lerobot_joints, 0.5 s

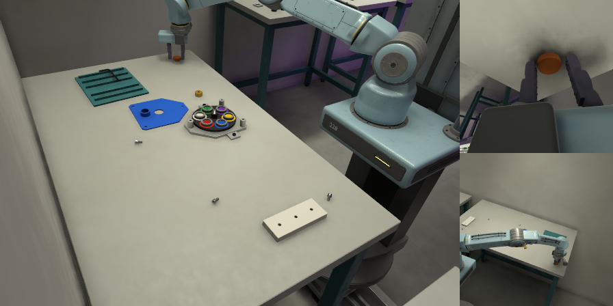R joints 68 71 24 43 -48 83 -134, 415 -613 19, 0 0 -100, 87 -50 0, 35. Torso joints 531. Base. Camera 924 502 543, -44 -65 -62, -85 52 6
{"j1.pos": 67.6, "j2.pos": 71.1, "j3.pos": 24.3, "j4.pos": 42.5, "j5.pos": -48.2, "j6.pos": 82.6, "j7.pos": -134.2, "grip.pos": 49, "t1.pos": 530.6, "forward.pos": 0.0, "left.pos": 0.0, "turn_left.pos": 0.0}

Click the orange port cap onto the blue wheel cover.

{"j1.pos": 67.5, "j2.pos": 71.3, "j3.pos": 24.3, "j4.pos": 42.3, "j5.pos": -48.2, "j6.pos": 82.7, "j7.pos": -134.3, "grip.pos": 27, "t1.pos": 530.6, "forward.pos": 0.0, "left.pos": 0.1, "turn_left.pos": 0.0}
